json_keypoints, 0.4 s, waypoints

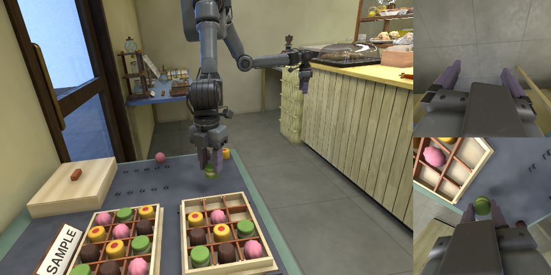R 78 -722 1020, 0 1 -100, -91 42 1, 37. L 541 285 990, 0 0 -100, 0 -100 0, 94. Base. Camera 179 -1330 1369, -16 91 -39, 99 14 -8
{"right": {"points": [78.4, -723.1, 1139.9, 104.2, -733.8, 1019.7, 52.2, -709.8, 1020.0]}, "left": {"points": [541.5, 285.5, 1110.1, 541.5, 228.4, 990.1, 541.5, 342.4, 990.0]}, "base": [0.0, 0.0, 0.000]}

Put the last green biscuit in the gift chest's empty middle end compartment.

{"right": {"points": [90.2, -796.8, 1135.0, 114.3, -810.3, 1015.1, 66.6, -783.3, 1015.0]}, "left": {"points": [541.6, 285.6, 1110.1, 541.6, 228.6, 990.1, 541.6, 342.6, 990.1]}, "base": [0.0, -0.2, 0.000]}
